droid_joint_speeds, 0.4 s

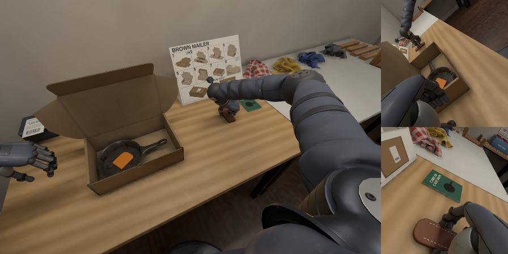R joints 83 46 -116 68 60 -76 137, 602 -480 795, 17 -3 -99, -14 -99 0, 41, tips 15 20 124, 25 75 126, 7 77 124, -10 40 59, -21 40 53. L joints 44 46 -26 93 93 -99 -60, 497 262 943, 0 0 -100, 5 100 0, 33, tips 14 -23 124, 20 -71 125, 4 -71 125, -13 -72 122, -28 -74 109. Torso joints 671. Base. Head -26 48. Camera 120 -34 1381, 60 -29 -74, -44 -90 0

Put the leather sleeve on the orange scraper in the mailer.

[0.07, 0.06, 0.02, 0.10, -0.01, -0.08, -0.01, 0.73, 0.000, 0.000, 0.000, 0.000, 0.000, 0.000, 0.000, 0.000, 0.000, -0.002, 0.002, -0.003, -0.001, 0.002, -0.004, -0.01, 0.01, 0.01, 0.01, 0.01, 0.00, 0.00, 0.65, 0.000, 0.000, 0.000, 0.000, 0.000, 0.000, 0.000, 0.000, 0.000, 0.000, 0.000, 0.000, 0.000, 0.000, 0.000, 0.000, 0.000, 0.000, 0.000, 0.00, 0.00]
